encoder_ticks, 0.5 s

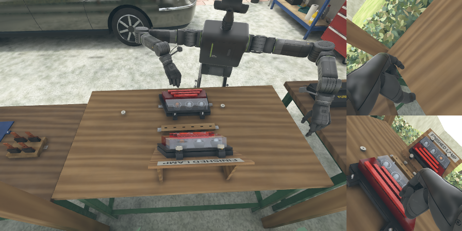R joints 117 80 -95 125 97 -51 7, 443 -232 119, 10 15 -98, 75 64 17, 0, tips 21 44 80, 17 48 124, 6 43 74, -10 40 66, -22 38 60. L joints 128 72 -118 88 88 -53 18, 573 461 74, 0 0 -100, -100 -1 0, 47, tips 15 -5 125, 15 -89 126, 6 -43 74, -10 -40 66, -21 -39 60. Torso joints 176. Base. Camera 1200 -88 783, -62 -14 -77, -21 98 -1
3385,2957,964,3476,3155,1469,2129,0,21,44,80,17,48,124,6,43,74,-10,40,66,-22,38,60,3503,2864,701,3047,3047,1445,2253,47,15,-5,125,15,-89,126,6,-43,74,-10,-40,66,-21,-39,60,176,0,0,2048

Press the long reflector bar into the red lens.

3328,2919,953,3439,3362,1549,1818,0,21,44,80,17,47,124,6,43,74,-10,40,66,-23,38,59,3503,2865,701,3048,3047,1445,2253,47,15,-5,125,15,-89,126,6,-44,74,-10,-40,66,-21,-39,60,176,0,0,2048
